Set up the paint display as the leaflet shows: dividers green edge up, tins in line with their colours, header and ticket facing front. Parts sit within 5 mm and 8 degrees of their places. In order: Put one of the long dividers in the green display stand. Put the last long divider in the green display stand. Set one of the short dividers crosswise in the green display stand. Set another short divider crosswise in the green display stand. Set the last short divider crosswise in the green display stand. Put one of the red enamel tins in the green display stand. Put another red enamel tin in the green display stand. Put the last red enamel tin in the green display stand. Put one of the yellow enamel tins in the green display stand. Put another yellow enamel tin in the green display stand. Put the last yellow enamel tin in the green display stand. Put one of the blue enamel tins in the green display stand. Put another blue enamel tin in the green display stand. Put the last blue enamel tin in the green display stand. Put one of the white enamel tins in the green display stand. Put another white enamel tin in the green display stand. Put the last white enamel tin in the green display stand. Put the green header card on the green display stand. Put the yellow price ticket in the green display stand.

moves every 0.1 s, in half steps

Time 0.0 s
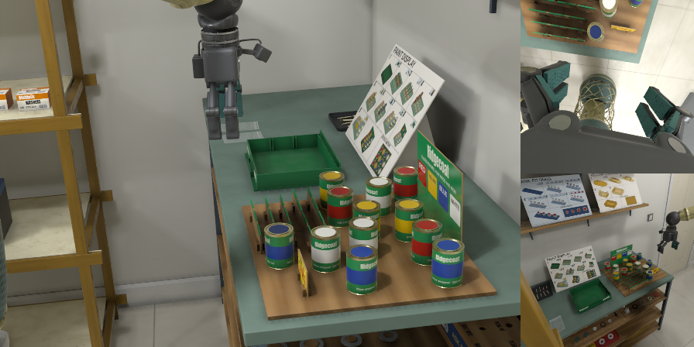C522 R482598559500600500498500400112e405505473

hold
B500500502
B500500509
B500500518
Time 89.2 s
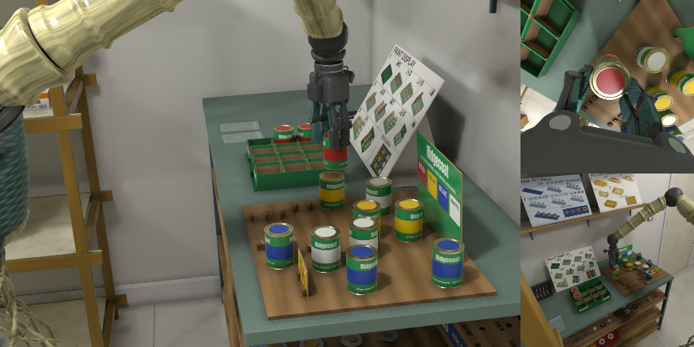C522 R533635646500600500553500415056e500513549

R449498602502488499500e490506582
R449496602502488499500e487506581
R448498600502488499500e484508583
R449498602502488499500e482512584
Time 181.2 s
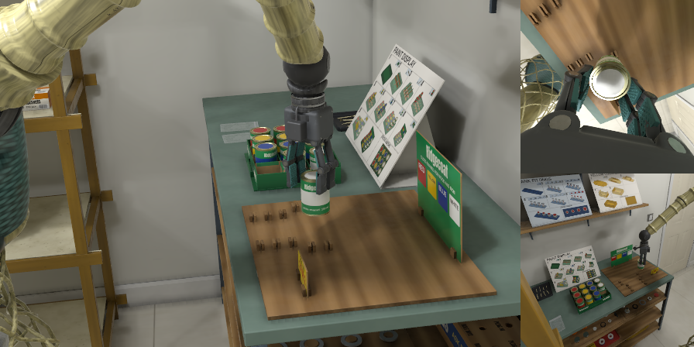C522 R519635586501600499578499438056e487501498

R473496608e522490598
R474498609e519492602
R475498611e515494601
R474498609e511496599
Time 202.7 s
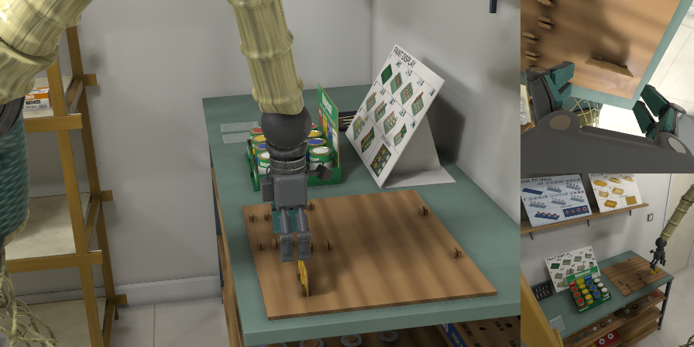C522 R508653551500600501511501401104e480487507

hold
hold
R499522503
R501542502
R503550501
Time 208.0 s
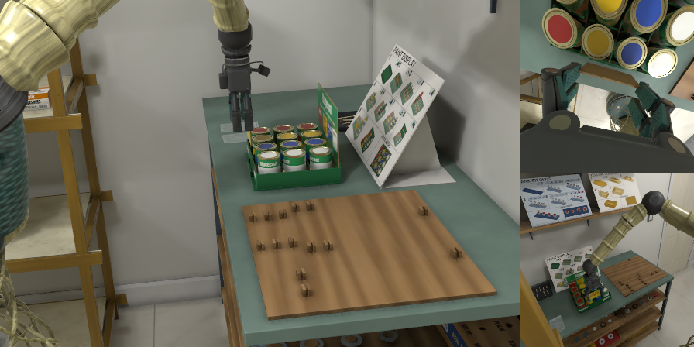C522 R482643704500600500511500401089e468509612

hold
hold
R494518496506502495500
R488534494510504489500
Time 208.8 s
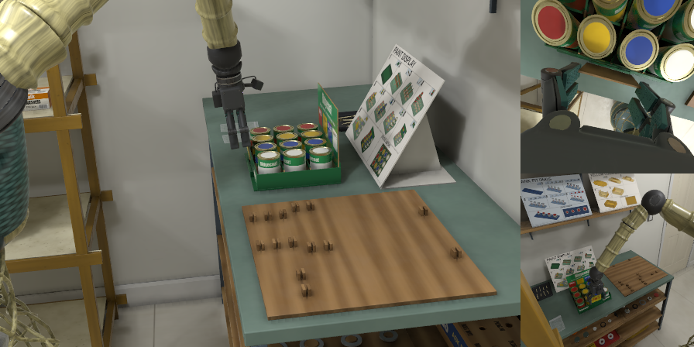C522 R480652703509599510510509401089e462507617

R504522500e510516502
R509518500
R508522498
R504524498
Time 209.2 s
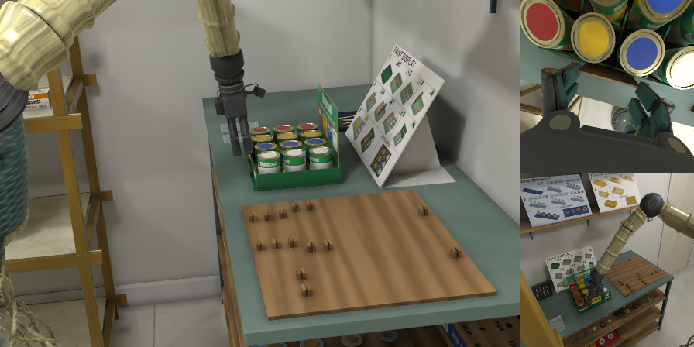C522 R481658703509599511510510401089e464511618

R504518498501500502500
R503512496
R503512496495500504500
R503516501490500507500
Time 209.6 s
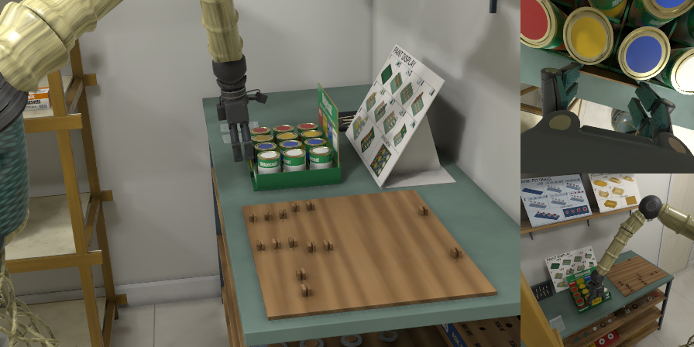C522 R481661703507599511510510401089e466514618

R503520505484500508500
R501518506484500508500
R499512503491500504500
R498502501
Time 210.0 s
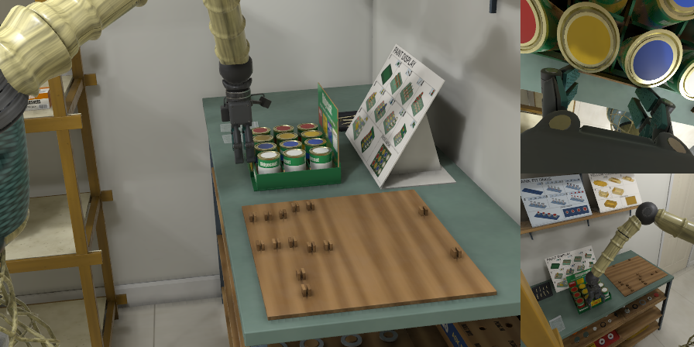C522 R482664704502600501510500400089e469521620

hold
hold
R500502500499500503513
hold
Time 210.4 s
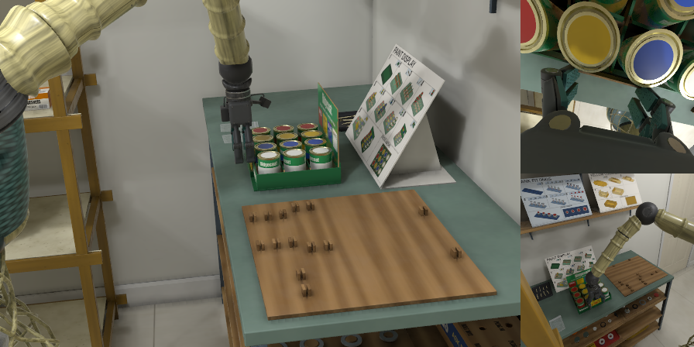C522 R482664704502600501510500400089e469521620

R499502498500500500500
hold
R498498501
hold
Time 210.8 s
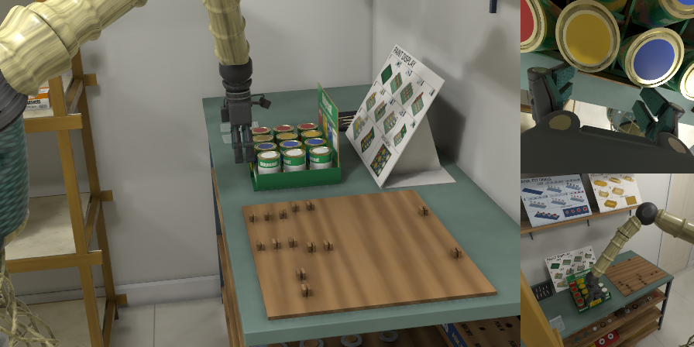C522 R482664704502600501510500400102e469521620

hold
hold
R500472500
R500442500e501464478
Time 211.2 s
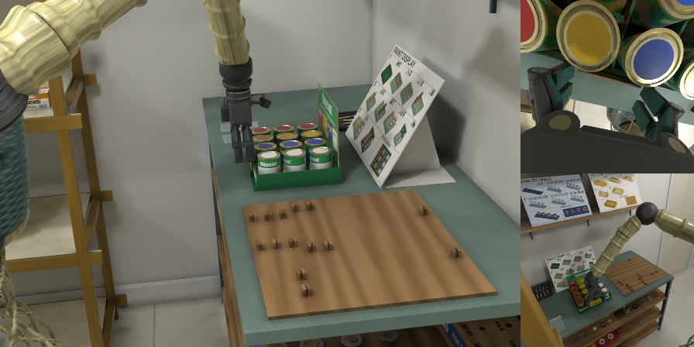C522 R482663704502600500510500400102e469520620

R500416496e500448467
R500408487e496440460
R503410470e497434451
R504422452e501434442
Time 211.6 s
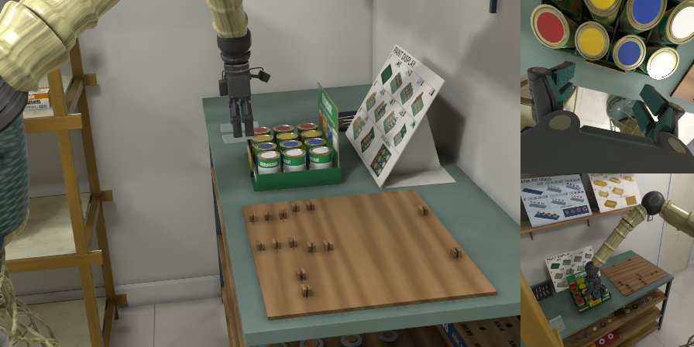C522 R482644701502600501510501400102e468507611

R505438445e504444443
R506454446
R505468458
R504478471
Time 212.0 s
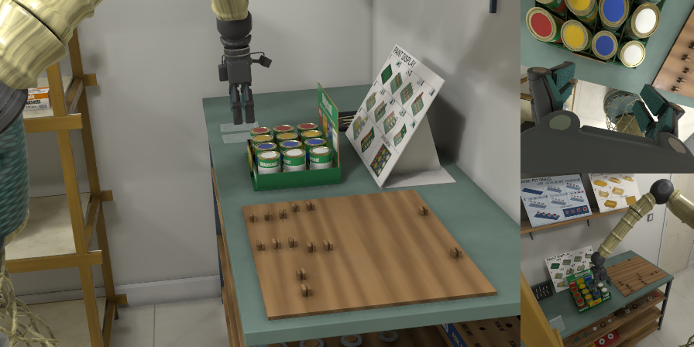C522 R483633690502600501510501400102e468497600

R501490484
R500496496
hold
hold
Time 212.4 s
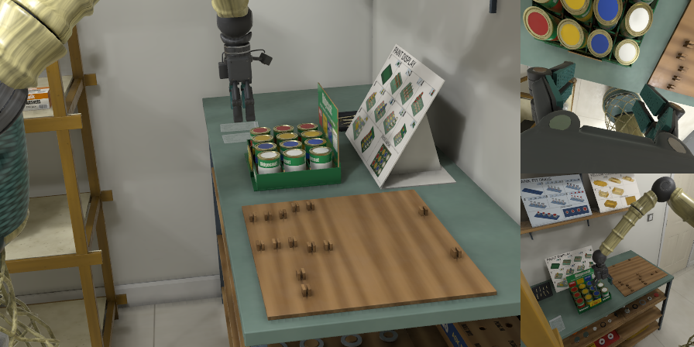C522 R484632688502600501510500400102e468495598

hold
hold
hold
hold
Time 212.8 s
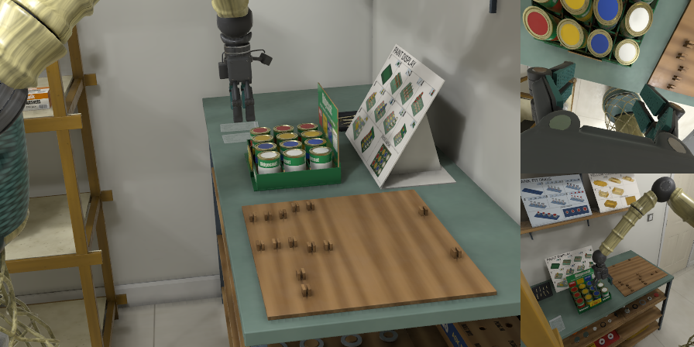C522 R484632688502600501510500400102e468495598

hold
hold
hold
hold
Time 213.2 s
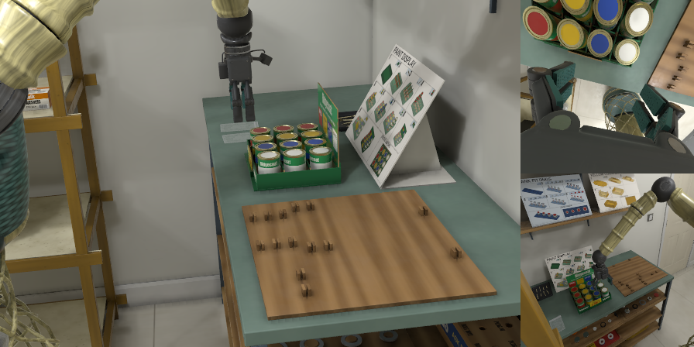C522 R484632688502600501510500400102e468495598

done
